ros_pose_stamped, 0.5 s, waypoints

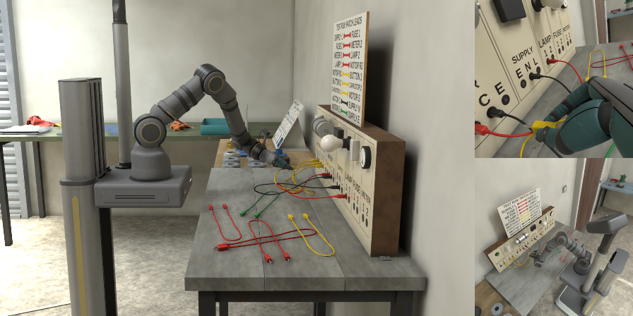R 537 146 104, 86 6 -51, 7 -100 1, 0, tips 14 31 104, 13 49 105, 4 34 54. Base. Camera 372 -1561 499, -1 98 -21, 100 1 0
pose: {position: {x: 0.5371, y: 0.1462, z: 0.1039}, orientation: {x: -0.869, y: -0.032, z: -0.493, w: 0.015}}
gripper: {position: 0.0000}
thumb: {thumb_x: 0.0137, thumb_y: 0.0308, thumb_z: 0.1041}
index: {index_x: 0.0134, index_y: 0.0485, index_z: 0.1054}
middle: {middle_x: 0.0043, middle_y: 0.0342, middle_z: 0.0540}
base: {forward: 0.0000, left: 0.0000, turn_left: 0.000}

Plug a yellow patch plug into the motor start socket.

pose: {position: {x: 0.5668, y: 0.1624, z: 0.1072}, orientation: {x: -0.872, y: 0.020, z: -0.490, w: -0.012}}
thumb: {thumb_x: 0.0170, thumb_y: 0.0608, thumb_z: 0.0873}
index: {index_x: 0.0197, index_y: 0.0187, index_z: 0.0875}
middle: {middle_x: 0.0042, middle_y: 0.0341, middle_z: 0.0540}
base: {forward: 0.0000, left: -0.0001, turn_left: 0.000}
